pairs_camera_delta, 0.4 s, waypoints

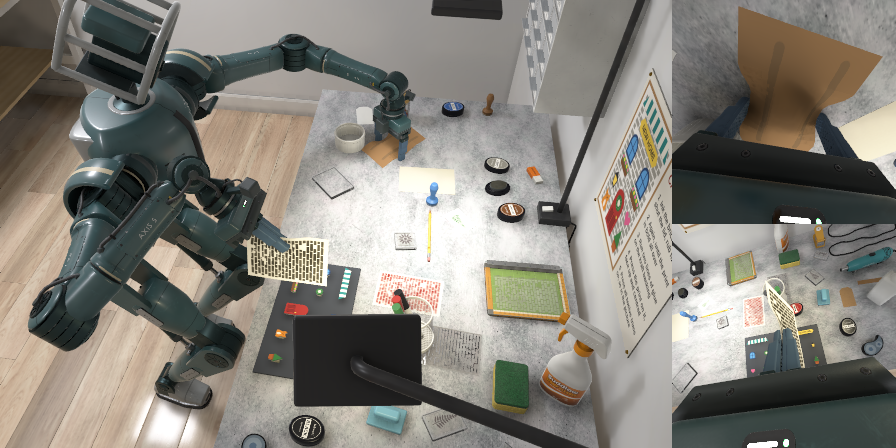R -97 36 1036, 71 57 42, -18 72 -67, 0. L 157 -223 1669, 2 68 73, 60 58 -55, 92. Base. Camera 1086, -2 -68 -73

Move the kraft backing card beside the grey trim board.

R: position x=+1 y=+0 z=+0 grip=+1 | L: position x=-1 y=+2 z=-1 rotation rx=-0.2 ry=-1.5 rz=-1.6 grip=+1 | base forward=+0 left=+0 turn_left=+0.0
